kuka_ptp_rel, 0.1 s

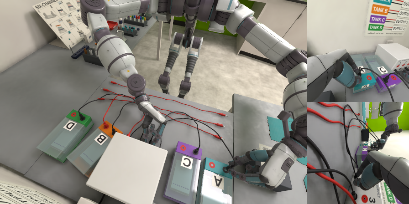R joints 132 31 -116 92 17 -12 21, 932 31 40, 82 7 -57, -2 100 9, 0, tips 21 43 153, 24 70 155, 9 55 78. L joints 110 53 -66 71 99 -52 21, 951 344 111, -1 -58 -81, -100 1 1, 0, tips 22 -46 152, 24 -72 154, 9 -55 79. Torso joints 298. Base. Camera 1173 101 632, -60 -17 -78, -33 94 4

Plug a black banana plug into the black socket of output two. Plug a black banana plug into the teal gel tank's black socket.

R: PTP_REL {A1 -0.02, A2 -0.12, A3 -0.03, A4 -0.26, A5 0.05, A6 0.14, A7 -0.02}
L: PTP_REL {A1 -0.09, A2 0.07, A3 0.02, A4 0.06, A5 0.02, A6 0.05, A7 -0.04}
L: GRIP(0.5)
